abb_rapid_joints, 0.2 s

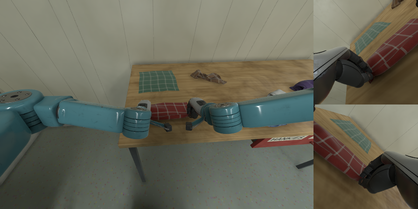R joints 117 44 -121 129 -152 69 -77, 542 -156 829, 23 1 -97, 97 6 23, 0, tips 17 44 122, 22 58 125, 5 58 125. L joints 95 22 -95 120 28 -97 101, 528 44 829, 23 1 -97, -97 -6 -23, 0, tips 18 -46 122, 22 -59 125, 5 -51 122. Torso joints 173. Base. Head 0 45. Camera 210 0 1227, 71 0 -71, 0 -100 0
T_ROB_R: MoveAbsJ [117.2,43.8,-120.7,129.4,-152.0,69.3,-77.4], vmax, fine, tool0;
T_ROB_R: g_MoveTo 0.0;
T_ROB_R: Set_thumb [17.2,44.3,121.9];
T_ROB_R: Set_index [21.5,58.1,125.1];
T_ROB_R: Set_middle [4.9,57.9,125.2];
T_ROB_L: MoveAbsJ [94.8,22.4,-95.4,120.4,28.1,-97.4,100.7], vmax, fine, tool0;
T_ROB_L: g_MoveTo 0.0;
T_ROB_L: Set_thumb [18.1,-46.3,122.0];
T_ROB_L: Set_index [21.6,-59.3,125.4];
T_ROB_L: Set_middle [4.9,-50.9,121.6];
Set_torso [173.3];
Set_base [0.0,0.0,0.0];
Set_head [0.0,44.9];

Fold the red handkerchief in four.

T_ROB_R: MoveAbsJ [115.8,44.3,-121.3,131.6,-154.9,71.2,-75.7], vmax, fine, tool0;
T_ROB_R: Set_thumb [20.2,73.3,104.9];
T_ROB_R: Set_index [19.4,34.4,113.6];
T_ROB_R: Set_middle [4.7,45.9,119.4];
T_ROB_L: MoveAbsJ [93.7,22.0,-96.7,122.4,25.7,-99.4,102.6], vmax, fine, tool0;
T_ROB_L: Set_thumb [20.2,-74.6,105.5];
T_ROB_L: Set_index [19.4,-33.4,113.2];
T_ROB_L: Set_middle [5.1,-47.0,119.5];
